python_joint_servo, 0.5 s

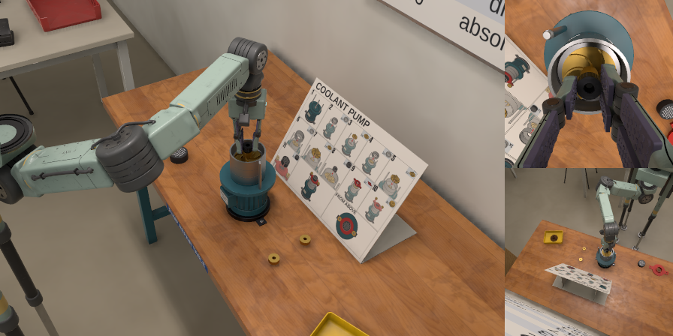R joints 52 115 -87 89 -65 93 156, 755 -42 977, 0 0 -100, -88 47 0, 24. Torso joints 614. Base. Camera 393 -960 1809, 28 68 -68, 93 -38 0
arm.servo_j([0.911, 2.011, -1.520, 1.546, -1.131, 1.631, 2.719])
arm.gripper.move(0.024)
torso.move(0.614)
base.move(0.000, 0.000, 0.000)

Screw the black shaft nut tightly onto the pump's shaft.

arm.servo_j([0.904, 1.960, -1.463, 1.543, -1.184, 1.685, 2.175])
arm.gripper.move(0.039)
